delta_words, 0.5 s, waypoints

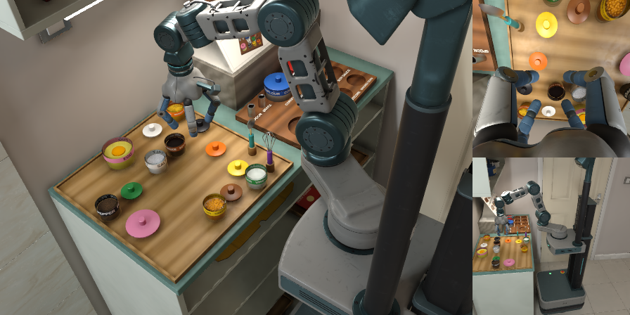R -182 878 996, 1 100 -1, -98 1 -19, 68, tips 0 -44 157, 43 0 157, 0 43 157, -43 0 157. Base. Camera 1838, -5 72 70, 100 7 0

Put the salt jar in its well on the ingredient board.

R left 105 down 45 near 41 ccw 1 tipleft 1 open 1t500500500i500500500m500500500r500500500 B500500500
